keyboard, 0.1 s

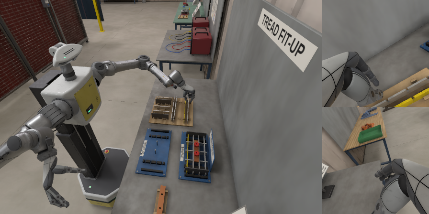R -348 644 283, 78 62 -10, -35 29 -89, 104, tips 9 -10 133, 25 112 135, 7 113 135, -11 113 131. L 197 845 1031, 3 99 -10, -99 4 13, 3, tips 16 -37 134, 17 -64 136, 7 -47 80, -11 -43 71. Base. Camera 959, -2 66 75, 100 3 0

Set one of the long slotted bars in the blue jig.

L> d1 f12 w2 j1
